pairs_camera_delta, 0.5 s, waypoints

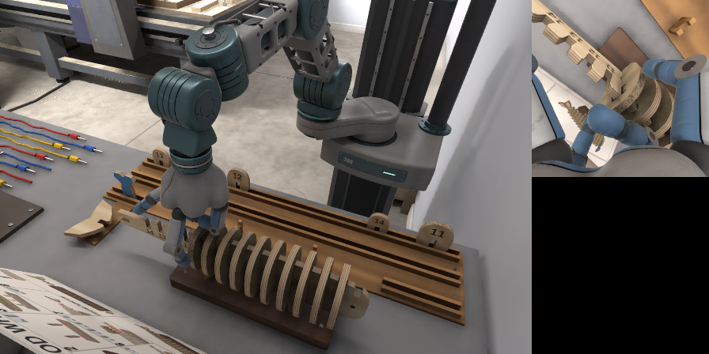R -115 106 604, -4 79 61, 92 27 -28, 84, tips 0 -126 136, 50 0 158, 0 -23 98, -50 0 158. Base. Camera 578, 3 -78 -63

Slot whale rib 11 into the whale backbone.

position x=+54 y=-59 z=-36 rotation rx=-0.4 ry=+8.1 rz=+5.8 grip=-1 thumb thumb_x=+0 thumb_y=+0 thumb_z=+0 index index_x=+0 index_y=+0 index_z=+0 middle middle_x=+0 middle_y=+0 middle_z=+1 ring ring_x=+0 ring_y=+0 ring_z=+0 | base forward=+0 left=+0 turn_left=+0.0
